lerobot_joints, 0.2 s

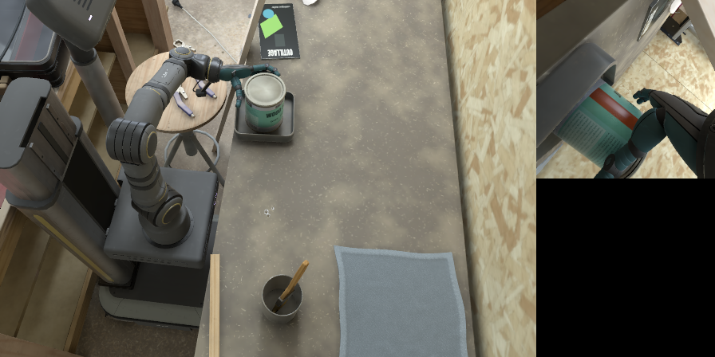R joints -57 -4 28 116 -83 84 28, 292 283 95, 76 -63 -16, 64 77 1, 81, tips 13 -30 91, 18 110 90, 3 109 92. Torso joints 241. Camera 365 -435 1015, -2 46 -89, 99 11 3
{"j1.pos": -56.5, "j2.pos": -3.7, "j3.pos": 28.2, "j4.pos": 115.9, "j5.pos": -82.8, "j6.pos": 84.1, "j7.pos": 28.3, "grip.pos": 100, "thumb_x.pos": 12.8, "thumb_y.pos": -29.6, "thumb_z.pos": 91.1, "index_x.pos": 18.0, "index_y.pos": 109.5, "index_z.pos": 90.3, "middle_x.pos": 3.4, "middle_y.pos": 108.8, "middle_z.pos": 92.2, "t1.pos": 241.3}

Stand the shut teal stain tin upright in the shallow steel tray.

{"j1.pos": -57.1, "j2.pos": -2.9, "j3.pos": 28.9, "j4.pos": 114.6, "j5.pos": -82.7, "j6.pos": 85.5, "j7.pos": 27.9, "grip.pos": 100, "thumb_x.pos": 12.2, "thumb_y.pos": -29.6, "thumb_z.pos": 90.8, "index_x.pos": 17.3, "index_y.pos": 108.3, "index_z.pos": 91.4, "middle_x.pos": 3.6, "middle_y.pos": 109.2, "middle_z.pos": 91.4, "t1.pos": 241.3}
